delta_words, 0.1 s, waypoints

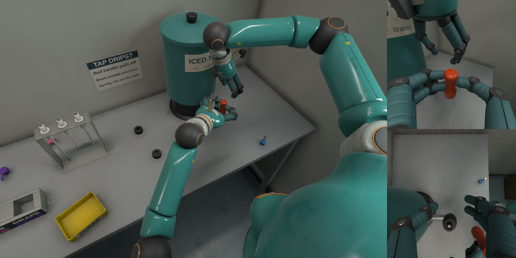R 139 526 613, 32 93 19, 52 -1 -85, 50, tips 0 -34 145, 12 33 147, -12 33 147. L 114 533 532, 51 31 80, 84 1 -54, 13, tips 0 14 129, 12 -17 130, -12 -16 131. Base. Camera 756, 1 78 62, 100 -1 0

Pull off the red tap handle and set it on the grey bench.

R left 48 down 10 near 16 cw 16 tipleft 1 open 1t500499500i500500500m500500500 L right 16 down 85 near 35 cw 1 close 13t500484489i500515492m500517491 B500500500
